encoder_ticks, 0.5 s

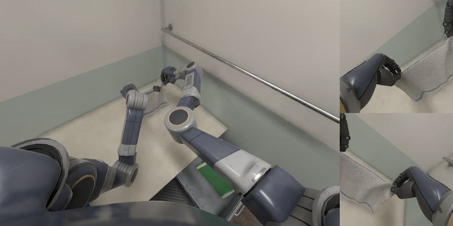R joints -42 76 79 46 -17 -62 -70, 668 130 1058, 16 32 -93, 57 74 35, 1, tips 19 40 124, 19 58 126, 4 54 124, -13 50 121, -27 53 109. L joints -4 17 -4 114 -37 -85 39, 516 270 1058, 31 18 -93, -70 -62 -35, 0, tips 16 -43 123, 23 -57 125, 4 -57 124, -13 -51 121, -28 -53 110. Torso joints 674. Base. Head 9 54. Camera 106 12 1525, 57 9 -81, 15 -99 0
1565,2909,2944,2568,1849,1337,1257,1,19,40,124,19,58,126,4,54,124,-13,50,121,-27,53,109,2001,2239,2002,3341,1629,1085,2487,0,16,-43,123,23,-57,125,4,-57,124,-13,-51,121,-28,-53,110,674,0,0,2048,2145,2666

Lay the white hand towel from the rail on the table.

1526,2844,2999,2672,1926,1305,1156,1,19,68,111,20,39,118,5,49,122,-13,50,122,-27,53,109,1958,2124,1965,3343,1548,1142,2606,0,18,-66,111,20,-41,118,4,-50,121,-13,-51,121,-28,-53,110,674,0,0,2048,2145,2667
